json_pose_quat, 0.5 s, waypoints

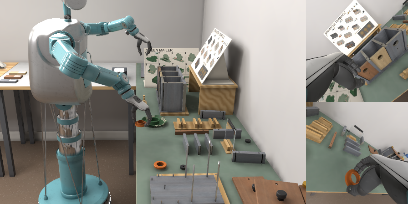R 434 -372 118, 0 2 -100, 89 -46 -1, 49, tips 15 14 124, 24 77 125, 7 77 125. L 458 308 302, 0 0 -100, -100 0 0, 22, tips 15 -28 125, 21 -65 126, 4 -65 126. Base. Camera 420 -1833 788, 4 93 -36, 100 -4 2
{"right": {"position": [0.434, -0.372, 0.118], "rotation": [0.008, -0.855, -0.518, -0.006], "gripper": 0.049, "thumb": [0.015, 0.014, 0.124], "index": [0.024, 0.077, 0.125], "middle": [0.007, 0.077, 0.125]}, "left": {"position": [0.458, 0.308, 0.302], "rotation": [0.002, -0.708, 0.706, 0.000], "gripper": 0.022, "thumb": [0.015, -0.028, 0.125], "index": [0.021, -0.065, 0.126], "middle": [0.004, -0.065, 0.126]}, "base": [0.000, 0.000, 0.000]}

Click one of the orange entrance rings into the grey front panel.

{"right": {"position": [0.435, -0.221, 0.241], "rotation": [0.072, -0.785, -0.615, -0.023], "gripper": 0.034, "thumb": [0.016, 0.030, 0.122], "index": [0.023, 0.069, 0.124], "middle": [0.007, 0.070, 0.124]}, "left": {"position": [0.459, 0.308, 0.302]}}
